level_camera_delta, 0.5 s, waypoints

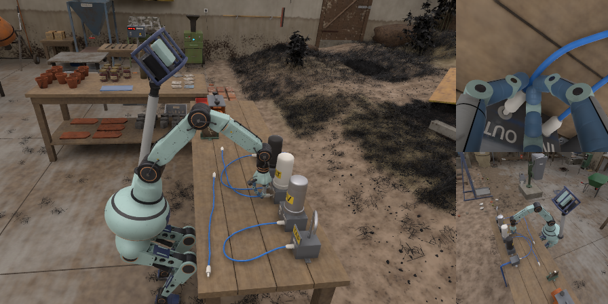R 209 969 1257, 4 100 1, -19 0 98, 2, tips 0 -13 147, 6 6 146, -4 5 147. Base. Camera 1015, 2 50 87, 100 -4 0

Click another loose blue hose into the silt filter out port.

R510505503500500500516t500522488i477485482m524484479 B500500500
